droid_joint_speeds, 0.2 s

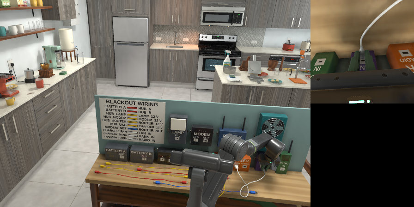R joints 43 49 49 15 68 -47, 567 -481 53, 36 0 -93, 0 100 0, 12. Torso joints 313. Base. Camera -677 56 983, 91 11 -40, 13 -99 2

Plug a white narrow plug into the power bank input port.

[-0.03, 0.06, -0.11, -0.01, 0.03, 0.05, 1.00, 0.000, 0.000, 0.000, 0.00]
